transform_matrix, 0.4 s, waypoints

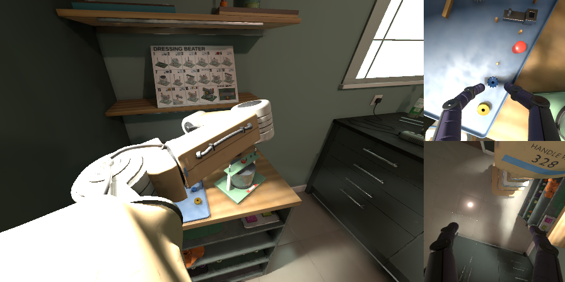R 256 -202 426, 0 0 -100, 0 100 0, 126, tips 0 -74 146, 0 74 147. L 234 547 50, -3 14 -99, 98 18 0, 34, tips 0 26 146, 0 -25 147. Base. Head 61 31. Camera 62 80 566, 42 75 -52, 87 -49 0
right matrix: -1.000 0.001 -0.002 0.256 0.001 1.000 0.000 -0.202 0.002 0.000 -1.000 0.426; gripper: 0.126; thumb: 0.000 -0.074 0.146; index: 0.000 0.074 0.147
left matrix: -0.183 0.983 -0.025 0.234 0.973 0.185 0.136 0.547 0.138 0.000 -0.990 0.050; gripper: 0.034; thumb: 0.000 0.026 0.146; index: 0.000 -0.025 0.147
base: 0.000 0.000 0.000
head: 1.060 0.543

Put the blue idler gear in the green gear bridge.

right matrix: -1.000 0.001 -0.001 0.256 0.001 1.000 0.000 -0.203 0.001 0.000 -1.000 0.426
left matrix: -0.185 0.982 -0.025 0.231 0.973 0.187 0.134 0.546 0.136 0.000 -0.991 0.020; gripper: 0.035
head: 1.060 0.540
